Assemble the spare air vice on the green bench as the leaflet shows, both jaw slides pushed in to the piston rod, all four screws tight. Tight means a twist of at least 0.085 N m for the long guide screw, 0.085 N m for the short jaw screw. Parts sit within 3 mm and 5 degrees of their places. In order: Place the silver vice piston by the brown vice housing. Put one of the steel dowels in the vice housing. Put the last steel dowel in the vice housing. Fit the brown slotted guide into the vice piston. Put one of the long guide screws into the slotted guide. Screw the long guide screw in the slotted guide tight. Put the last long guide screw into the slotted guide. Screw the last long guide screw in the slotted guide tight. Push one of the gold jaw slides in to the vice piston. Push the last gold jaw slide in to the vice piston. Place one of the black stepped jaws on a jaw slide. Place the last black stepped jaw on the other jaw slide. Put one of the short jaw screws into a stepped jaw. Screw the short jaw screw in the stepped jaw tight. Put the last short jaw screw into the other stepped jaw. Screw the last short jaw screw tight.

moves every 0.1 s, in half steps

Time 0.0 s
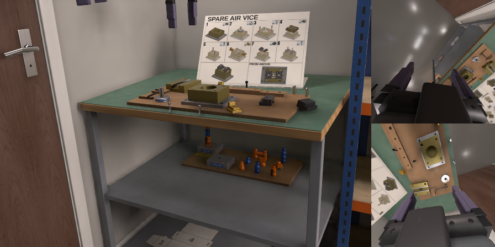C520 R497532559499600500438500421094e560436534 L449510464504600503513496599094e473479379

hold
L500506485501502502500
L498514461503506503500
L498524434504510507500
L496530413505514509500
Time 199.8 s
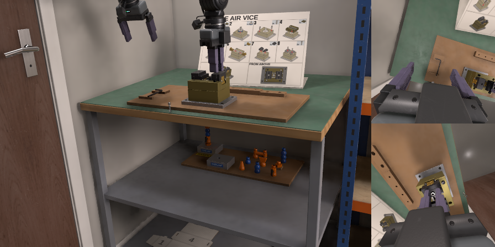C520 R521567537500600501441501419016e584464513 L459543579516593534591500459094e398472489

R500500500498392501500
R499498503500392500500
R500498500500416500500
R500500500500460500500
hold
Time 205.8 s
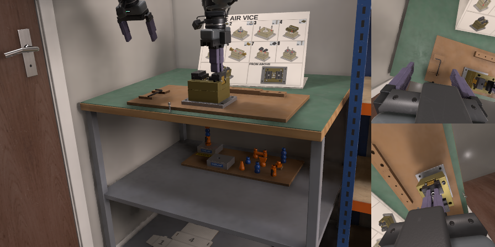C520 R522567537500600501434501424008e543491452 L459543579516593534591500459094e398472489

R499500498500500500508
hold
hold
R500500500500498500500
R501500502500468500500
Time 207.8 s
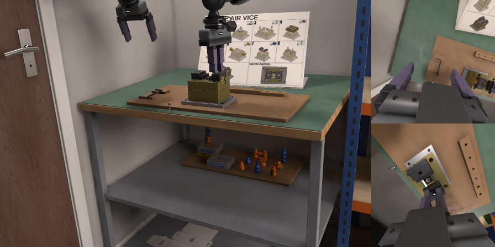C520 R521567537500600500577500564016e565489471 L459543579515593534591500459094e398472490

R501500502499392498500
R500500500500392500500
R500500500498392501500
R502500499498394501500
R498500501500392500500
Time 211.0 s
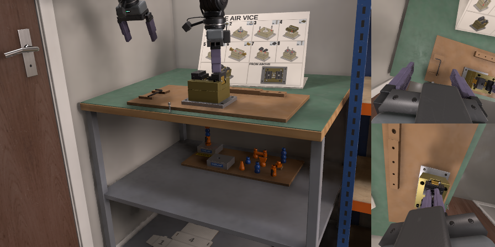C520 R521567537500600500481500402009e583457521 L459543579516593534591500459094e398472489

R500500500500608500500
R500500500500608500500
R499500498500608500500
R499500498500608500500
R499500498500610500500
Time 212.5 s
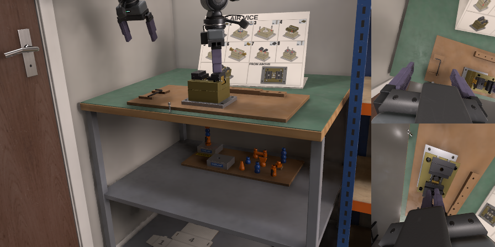C520 R522567537501600500516499599009e574484482 L459543579516593534591500459094e398472489

R496500500499608503500
R496500500500608500500
R496500500500608500500
R496500500500608500500
R496500500500610500500
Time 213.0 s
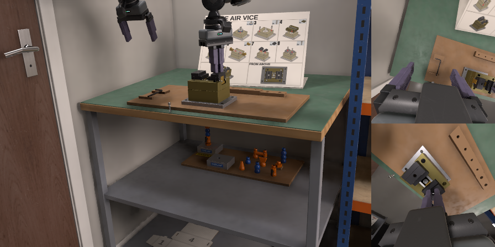C520 R522567537501600500593500537009e562490468 L459543579516593534591500459094e398472489

R497500499501610502500
R498500501501610502500
R498500501500610500500
R498500501502610499500
R498500501502608499500
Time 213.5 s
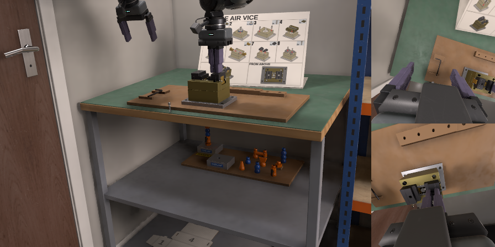C520 R521567537500600500579500438008e552491457 L459543579515593534591500459094e398472489

R500500500502608499500
R500500500500610500500
R502500499500610500500
R502500499502608499500e489500493
R500500500501608497500
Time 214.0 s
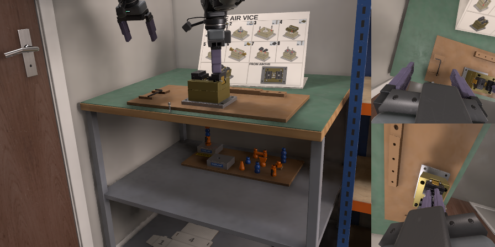C520 R521567537500600501487500401009e546491452 L459543580515593534591500459094e398472490

R499500498499608498500
R499500498500580500500
R498500497500536500500
hold
hold
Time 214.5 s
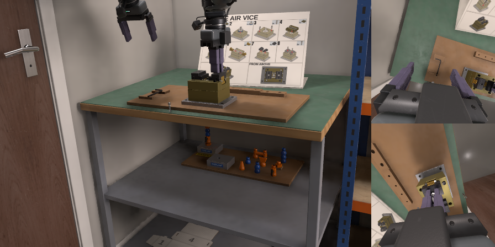C520 R522567537500600501435501424009e543491452 L459543580516593534591500459094e398472489

R499500498500500500500
hold
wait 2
R499500498500498500517
hold
hold
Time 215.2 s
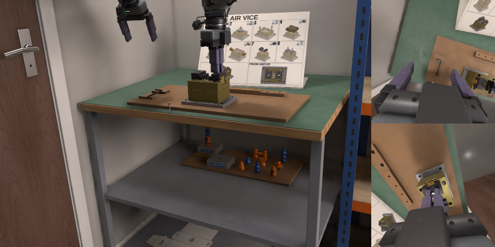C520 R522567537500600501435501424014e543491452 L459543579516593534591500459094e398472489

hold
hold
hold
R498496501
R496480500500494500500
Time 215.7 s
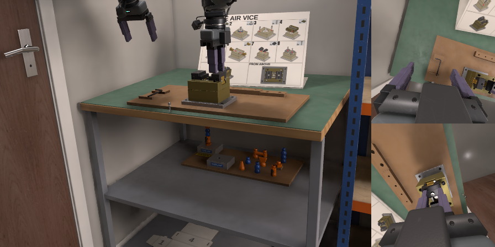C520 R521567537500600501436501423026e543491452 L459543579516593534591500459094e398472489

R487462498500486500500
R467470496500456500500
R446490490500426500500
R432502487497412499500
R432508487497408499500
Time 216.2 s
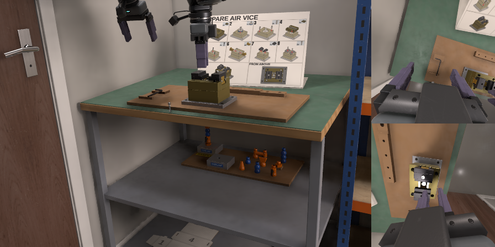C520 R509562534501600500488500401026e548491454 L459543579516593534591500459094e398472489

R432508487501408502500
R432510487499408503500
R432510487498408501500
R431510489500410500500
R435522487501416502500
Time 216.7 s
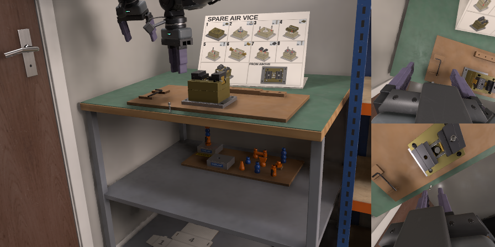C520 R490565531501600501569500428026e548492463 L459543579515593534591500459094e398472490

R442538488499422503500e490500550
R457554490498444501500e491500552
R477564497498468501500
R491562496498486501500
R497548499
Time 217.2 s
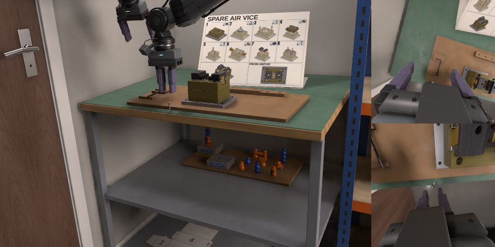C520 R482581529500600499591499458026e545492475 L459543579515593534591500459094e398472490

R501528502
hold
hold
R499500498
hold
R500512500
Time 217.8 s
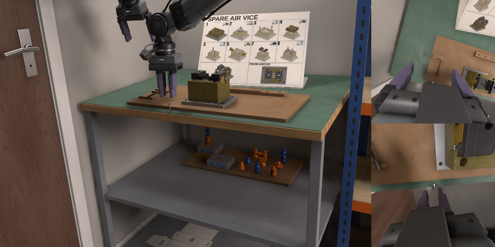C520 R482583529500600500591500458026e544492476 L459543579516593534591500459094e398472489

R503524501502500499500
R504528502
R503526501
R500514500
R501504502
